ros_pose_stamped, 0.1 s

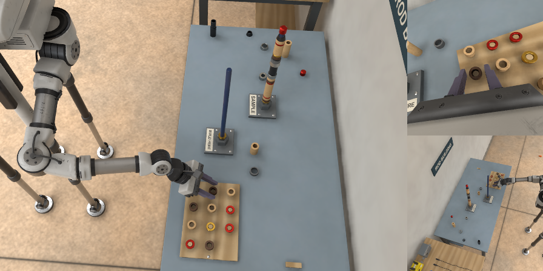R 733 -343 36, 73 -12 -67, -16 -99 0, 41. Base. Camera 715 -832 1267, -1 49 -87, 100 2 0
pose: {position: {x: 0.7334, y: -0.3434, z: 0.0358}, orientation: {x: 0.911, y: -0.073, z: 0.405, w: 0.034}}
gripper: {position: 0.0412}
base: {forward: 0.0000, left: 0.0000, turn_left: 0.000}

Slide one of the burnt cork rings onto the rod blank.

pose: {position: {x: 0.7333, y: -0.3432, z: 0.0360}, orientation: {x: 0.911, y: -0.072, z: 0.405, w: 0.034}}
gripper: {position: 0.0252}
base: {forward: -0.0001, left: 0.0000, turn_left: 0.000}
